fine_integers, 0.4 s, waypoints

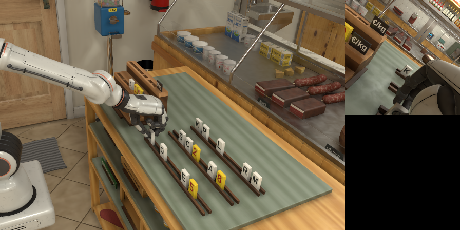R 552 -47 72, 24 0 -97, 97 2 24, 10, tips 21 50 177, 34 82 178, 9 81 178, -14 57 94, -30 55 84. Base. Camera 86 -1033 784, 42 75 -51, 89 -45 6
55237,-4678,7164,20741,21089,2472,1040,2114,4981,17659,3371,8203,17792,887,8100,17785,-1368,5677,9369,-2995,5517,8439,0,0,0

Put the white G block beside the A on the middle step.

55283,-4483,10304,20740,21086,2471,0,2327,6950,17038,3154,7433,17480,807,7142,17384,-1390,5695,8702,-2882,5677,7793,0,-4,0
